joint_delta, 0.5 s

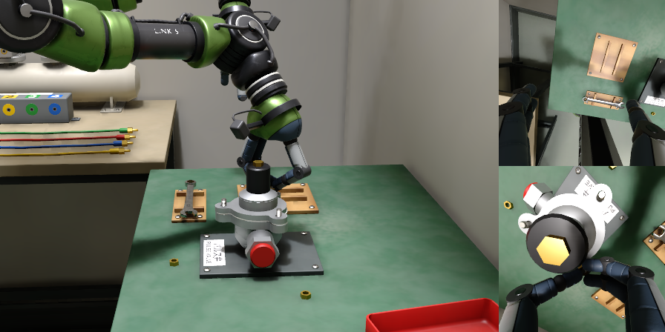R joints -33 3 81 -40 -77 -96, 466 -52 91, 1 0 -100, -73 69 0, 0, tips 0 -8 127, 12 9 131, -12 9 131. L joints 13 -6 110 42 -105 94, 419 224 203, 0 -1 -100, 11 -99 1, 126, tips 0 75 145, 12 -74 147, -12 -74 147. Torso joints 815. Base. Camera 366 -1021 457, 6 95 -32, 100 -6 0

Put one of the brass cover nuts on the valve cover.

R499500497500501502522t500488502i500509500m500510500 L500499502500500500500t500500500i500500500m500501500 B500500500
